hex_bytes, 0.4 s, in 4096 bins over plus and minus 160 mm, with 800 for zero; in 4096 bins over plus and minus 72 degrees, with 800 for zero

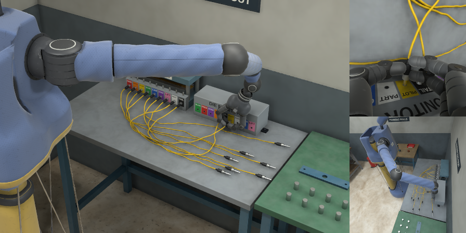R 233 1378 2044, -37 92 15, -81 -40 43, 3, tips 0 -14 158, 15 11 160, -15 12 160. Base. Camera 1414, 0 55 84, 100 0 0

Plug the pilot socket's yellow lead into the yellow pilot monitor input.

6AA7EA7E37FD7E97FFFFF8008008008008008008008008008008007FF
